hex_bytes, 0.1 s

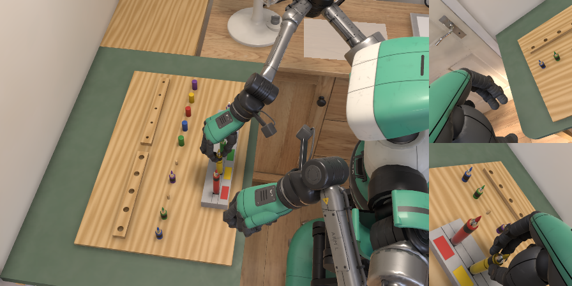R 12 1003 719, 0 100 0, -95 0 -31, 9, tips 15 36 124, 24 60 125, 7 59 125, -10 40 65, -21 39 58. L 75 841 444, 1 100 1, 100 -1 -1, 42, tips 15 -18 124, 23 -75 125, 6 -75 125, -10 -40 66, -21 -39 59. Base. Camera 1121, 0 80 60, 100 0 0

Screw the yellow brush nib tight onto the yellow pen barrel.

800800800809807A83FFF8008008008008008008008008008007FD7EF80280D7F0800800800800800800908800800800800800800800800800800800800800800800800800800
